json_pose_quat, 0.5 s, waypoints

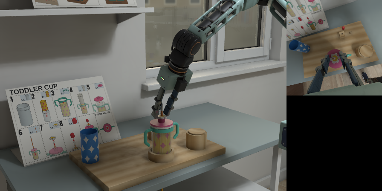R 484 281 1006, 46 -1 -89, -3 -100 0, 39. Camera -408 983 1362, 79 -55 -25, -58 -82 -2
{"arm": {"position": [0.484, 0.281, 1.006], "rotation": [0.002, 0.972, -0.013, 0.236], "gripper": 0.039}}

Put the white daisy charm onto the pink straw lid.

{"arm": {"rotation": [0.002, 0.972, -0.012, 0.237], "gripper": 0.052}}
